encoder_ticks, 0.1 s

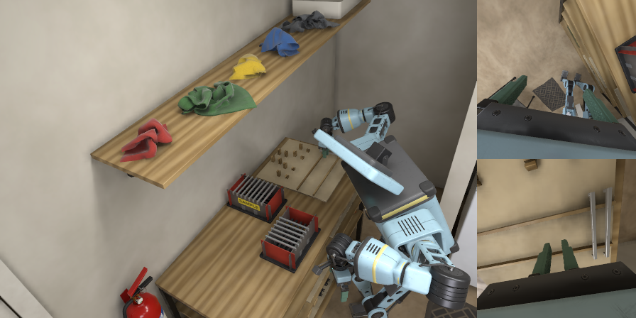R joints 100 136 -95 118 -87 71 22, 117 -627 903, 1 0 -100, -65 -76 0, 21. L joints 8 122 32 127 121 -81 48, 365 318 1084, 0 0 -100, 0 -100 0, 110. Torso joints 420. Base. Camera 643 1025 2275, 0 -79 -62, -98 11 -14
3191,3593,970,3391,1053,2861,2299,21,2142,3435,2406,3489,3427,1129,2590,110,420,0,0,2048

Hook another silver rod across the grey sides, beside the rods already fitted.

3205,3609,934,3303,1064,2848,2190,21,2140,3436,2406,3489,3426,1131,2590,110,421,0,0,2048
